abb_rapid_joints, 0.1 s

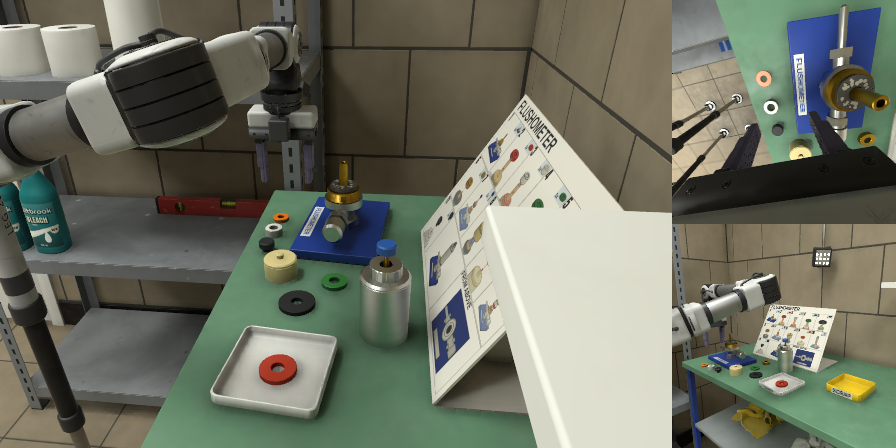R joints 20 107 -87 111 -73 86 1, 604 279 121, 0 1 -100, 100 0 0, 68. Torso joints 568. Base. Camera 786 -557 477, -10 88 -47, 99 11 -1
MoveAbsJ [19.7,107.2,-87.3,110.7,-73.1,86.0,0.8], vmax, fine, tool0;
g_MoveTo 67.7;
Set_torso [567.8];
Set_base [0.0,0.0,0.0];

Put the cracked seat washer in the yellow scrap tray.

MoveAbsJ [18.1,108.9,-85.4,102.7,-70.7,89.8,-4.8], vmax, fine, tool0;
Set_base [0.0,-0.1,0.0];
